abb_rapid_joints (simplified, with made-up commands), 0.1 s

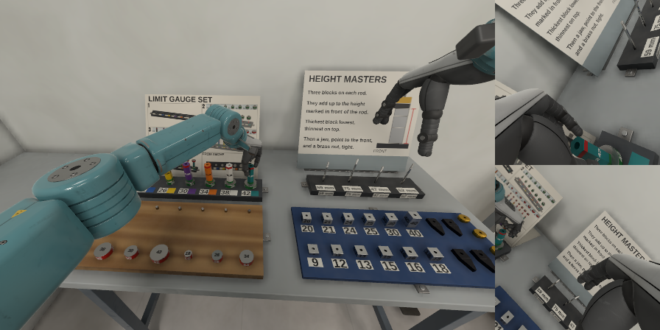R joints 96 55 -41 113 74 -111 46, 480 -291 303, 0 0 -100, 100 0 0, 96, tips 15 -12 123, 21 106 124, 4 106 125. L joints 95 -3 -81 40 75 -55 8, 681 -40 79, 0 0 -100, -81 58 0, 23, tips 15 -20 125, 16 -73 126, 6 -44 73. Torso joints 260. Base. Camera 174 -4 462, 81 -4 -59, -5 -100 0
T_ROB_R: MoveAbsJ [96.4,54.8,-41.0,113.3,74.4,-110.9,46.0], v10, fine, tool0;
T_ROB_R: g_MoveTo 96.0;
T_ROB_R: Set_thumb [15.0,-12.0,123.1];
T_ROB_R: Set_index [21.2,105.6,124.3];
T_ROB_R: Set_middle [4.0,106.3,125.3];
T_ROB_L: MoveAbsJ [94.7,-2.7,-81.4,39.6,75.4,-54.9,7.8], v10, fine, tool0;
T_ROB_L: g_MoveTo 22.7;
T_ROB_L: Set_thumb [15.4,-20.4,124.9];
T_ROB_L: Set_index [15.5,-72.6,125.6];
T_ROB_L: Set_middle [6.4,-43.6,73.1];
Set_torso [260.5];
Set_base [0.0,0.0,0.0];

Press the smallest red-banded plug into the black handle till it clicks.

T_ROB_L: MoveAbsJ [95.1,-2.7,-81.2,39.8,75.5,-55.5,7.9], v20, fine, tool0;
T_ROB_L: g_MoveTo 22.5;
T_ROB_L: Set_thumb [15.4,-20.0,124.8];
T_ROB_L: Set_index [15.5,-72.5,125.6];
T_ROB_L: Set_middle [6.4,-43.7,74.5];
Set_base [0.1,0.0,0.0];
